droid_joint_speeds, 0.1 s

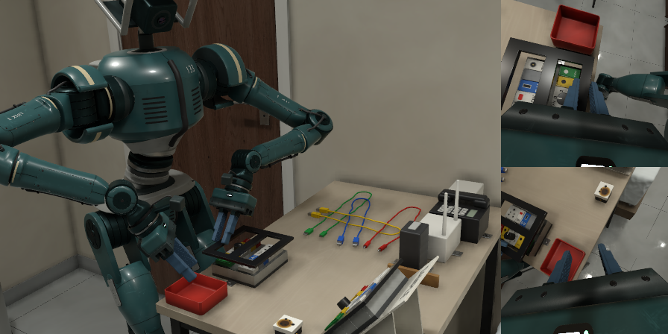R joints 90 71 -120 125 -116 31 14, 402 -205 126, 37 44 -82, 76 -65 -1, 50. L joints 47 41 -91 130 -142 51 14, 271 -6 79, 12 -60 -79, -98 -19 0, 20. Torso joints 419. Base. Camera 1262 -824 691, -69 65 -32, 70 71 -6

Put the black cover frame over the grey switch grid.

[0.00, 0.00, 0.00, 0.00, 0.00, 0.00, 0.00, 0.55, -0.02, -0.03, -0.02, 0.02, -0.11, 0.12, 0.03, 1.00, 0.000, 0.000, 0.000, 0.00]
